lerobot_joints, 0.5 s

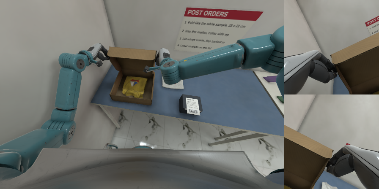R joints 102 26 -119 112 13 -78 131, 575 -79 276, 56 17 -81, 82 -24 52, 0, tips 13 42 123, 21 51 125, 4 50 125. L joints 30 18 -8 105 23 -58 20, 615 210 275, 49 -32 -81, -86 -6 -50, 0, tips 14 -42 123, 22 -51 125, 4 -50 125. Torso joints 375. Base. Camera 117 1 619, 56 1 -83, 1 -100 0
{"right_j1.pos": 102.2, "right_j2.pos": 25.6, "right_j3.pos": -118.5, "right_j4.pos": 112.1, "right_j5.pos": 13.2, "right_j6.pos": -78.2, "right_j7.pos": 130.6, "right_grip.pos": 0, "right_thumb_x.pos": 13.4, "right_thumb_y.pos": 41.8, "right_thumb_z.pos": 123.3, "right_index_x.pos": 21.5, "right_index_y.pos": 50.7, "right_index_z.pos": 125.3, "right_middle_x.pos": 4.1, "right_middle_y.pos": 50.0, "right_middle_z.pos": 125.3, "left_j1.pos": 30.3, "left_j2.pos": 17.8, "left_j3.pos": -7.6, "left_j4.pos": 105.5, "left_j5.pos": 23.3, "left_j6.pos": -57.9, "left_j7.pos": 20.3, "left_grip.pos": 0, "left_thumb_x.pos": 13.7, "left_thumb_y.pos": -41.6, "left_thumb_z.pos": 122.8, "left_index_x.pos": 22.3, "left_index_y.pos": -50.7, "left_index_z.pos": 125.4, "left_middle_x.pos": 3.6, "left_middle_y.pos": -50.4, "left_middle_z.pos": 125.1, "t1.pos": 374.7, "forward.pos": 0.0, "left.pos": 0.0, "turn_left.pos": 0.0}

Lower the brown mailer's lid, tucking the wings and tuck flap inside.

{"right_j1.pos": 100.0, "right_j2.pos": 26.3, "right_j3.pos": -118.4, "right_j4.pos": 116.5, "right_j5.pos": 15.3, "right_j6.pos": -79.5, "right_j7.pos": 132.2, "right_grip.pos": 0, "right_thumb_x.pos": 14.4, "right_thumb_y.pos": 43.6, "right_thumb_z.pos": 122.7, "right_index_x.pos": 21.3, "right_index_y.pos": 49.0, "right_index_z.pos": 124.7, "right_middle_x.pos": 3.7, "right_middle_y.pos": 49.6, "right_middle_z.pos": 124.8, "left_j1.pos": 25.8, "left_j2.pos": 20.1, "left_j3.pos": -7.0, "left_j4.pos": 109.8, "left_j5.pos": 26.0, "left_j6.pos": -62.9, "left_j7.pos": 21.0, "left_grip.pos": 0, "left_thumb_x.pos": 14.7, "left_thumb_y.pos": -43.6, "left_thumb_z.pos": 122.8, "left_index_x.pos": 22.1, "left_index_y.pos": -47.9, "left_index_z.pos": 124.5, "left_middle_x.pos": 3.8, "left_middle_y.pos": -49.8, "left_middle_z.pos": 124.6, "t1.pos": 375.5, "forward.pos": 0.0, "left.pos": -0.1, "turn_left.pos": 0.0}
